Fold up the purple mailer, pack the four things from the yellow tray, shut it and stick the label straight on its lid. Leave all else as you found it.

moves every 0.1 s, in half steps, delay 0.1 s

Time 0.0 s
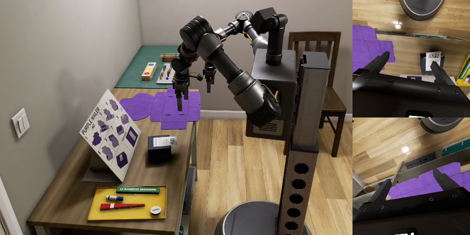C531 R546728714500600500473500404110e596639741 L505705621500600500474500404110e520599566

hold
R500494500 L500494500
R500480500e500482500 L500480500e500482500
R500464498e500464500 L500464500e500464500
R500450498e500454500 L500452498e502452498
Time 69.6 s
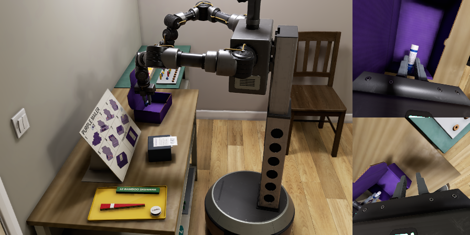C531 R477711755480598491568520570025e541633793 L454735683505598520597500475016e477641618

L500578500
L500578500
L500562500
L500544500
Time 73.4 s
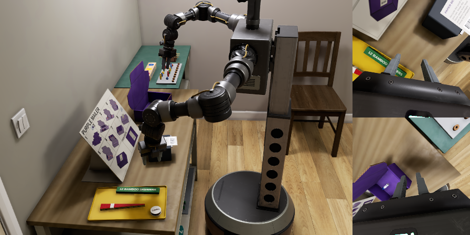C531 R477711755480598491568520570025e541633793 L469732541487595529592501538055e535647510

L515500364502482500500
L514502362502482500500
L514508370500482500500
L510534397500486502500
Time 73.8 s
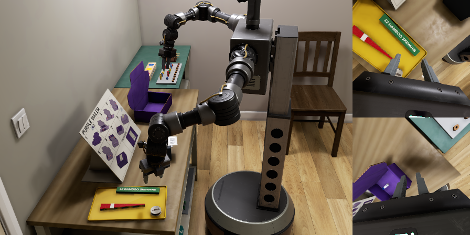C531 R477711755480598491568520570025e541633793 L472733513483594529587500550055e540648508

L506558426500490500500
L502562461
L498546490
L498526502
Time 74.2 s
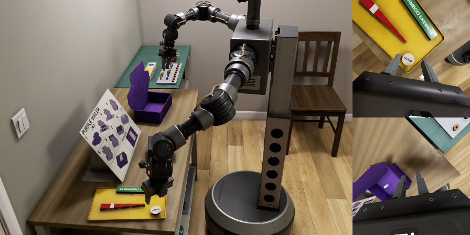C531 R477711755480598491568520570025e541633793 L474742496481594529582499557055e535649510

hold
hold
hold
hold
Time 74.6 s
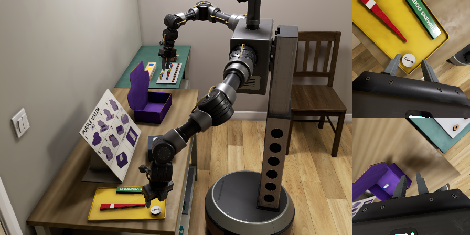C531 R477711755480598491568520570025e541633793 L474745496481594528583499556055e534650510

L501508494
L502516488
L500532488
L498542490500500502497
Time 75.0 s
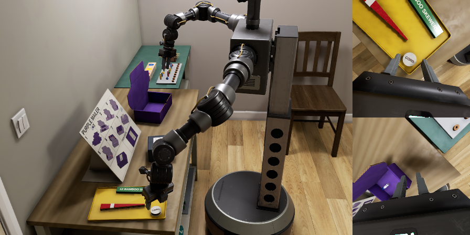C531 R477711755480598491568520570025e541633793 L474747495481594528582499557055e533650511

L499540494
L500528498
L502514500498500500497
hold
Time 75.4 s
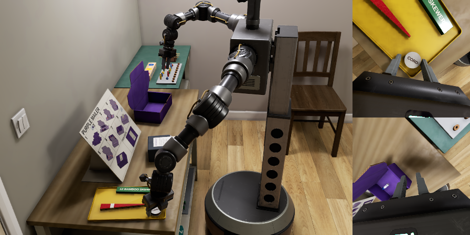C531 R477711755480598491568520570025e541633793 L474755494481594529582500557052e529653512

L500498502500500500497
hold
L500500500500500500497
hold
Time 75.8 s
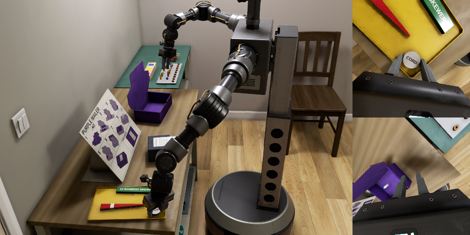C531 R477711755480598491568520570025e541633793 L474755494481594528583500557046e529653512

L500500500500500500497
hold
L500500500500500500497
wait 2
L500496500
L500482502
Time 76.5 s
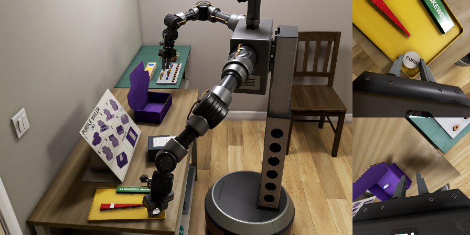C531 R477711755480598491568520570025e541633793 L474755493481594528582500557041e529653512

L500462502
L498426502
L500398512
L500406553500498500500
